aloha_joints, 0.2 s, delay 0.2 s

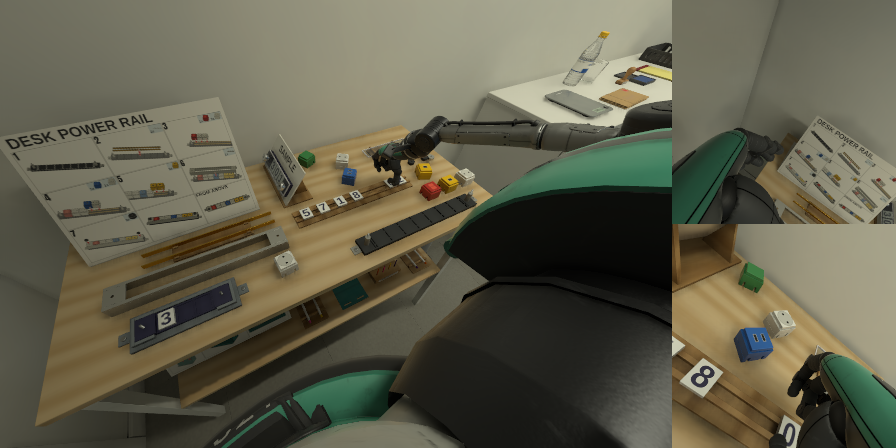R joints 50 86 -71 93 72 -31 22, 468 -500 57, -1 0 -100, 100 -10 -1, 25, tips 16 19 107, 16 75 107, 6 44 74, -10 40 66, -22 39 59. L joints 73 112 -37 123 116 -62 81, 382 328 486, 34 -75 -57, -79 -55 25, 96, tips 15 12 123, 21 -106 124, 4 -106 125, -13 -107 122, -28 -104 102. Torso joints 338. Base. Head -34 49. Camera 82 -44 539, 51 -37 -78, -57 -82 2
[1.281, 1.955, -0.643, 2.146, 2.031, -1.084, 1.409, 1.00, 0.015, 0.012, 0.123, 0.021, -0.106, 0.124, 0.004, -0.106, 0.125, -0.013, -0.107, 0.122, -0.028, -0.104, 0.102, 0.864, 1.507, -1.237, 1.619, 1.249, -0.547, 0.393, 0.26, 0.016, 0.019, 0.107, 0.016, 0.075, 0.107, 0.006, 0.044, 0.074, -0.010, 0.040, 0.066, -0.022, 0.039, 0.059, 0.338, 0.000, 0.000, 0.000, -0.601, 0.853]

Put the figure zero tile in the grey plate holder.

[1.282, 1.957, -0.645, 2.146, 2.033, -1.083, 1.407, 1.00, 0.015, 0.012, 0.123, 0.021, -0.106, 0.124, 0.004, -0.106, 0.125, -0.013, -0.107, 0.122, -0.028, -0.104, 0.102, 0.837, 1.459, -1.244, 1.459, 1.395, -0.483, 0.194, 0.26, 0.016, 0.020, 0.107, 0.016, 0.074, 0.107, 0.006, 0.044, 0.075, -0.010, 0.040, 0.065, -0.021, 0.039, 0.059, 0.338, 0.000, 0.000, 0.000, -0.601, 0.853]
